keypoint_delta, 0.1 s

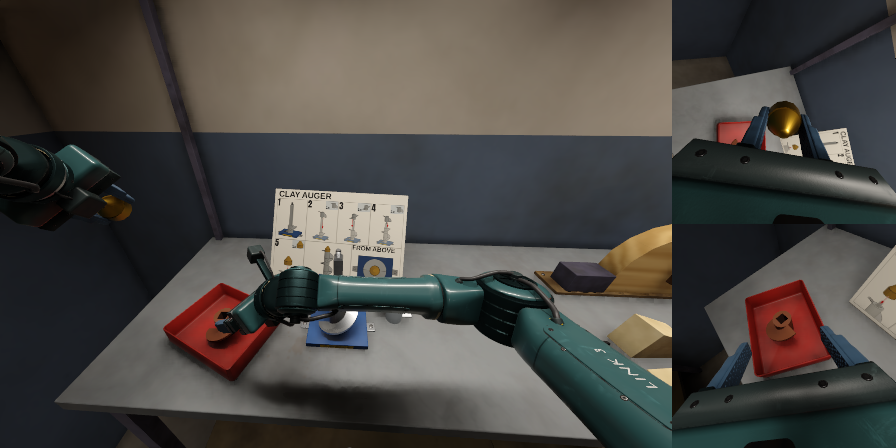R -193 387 322, -66 64 40, 52 1 85, 96. L -401 176 363, -22 66 72, 57 -51 64, 40. Base. Camera 1411, 0 50 87, 100 0 0

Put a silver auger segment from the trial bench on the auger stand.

R553489478500500500500500500 L501499499493505494505494508 B500500500
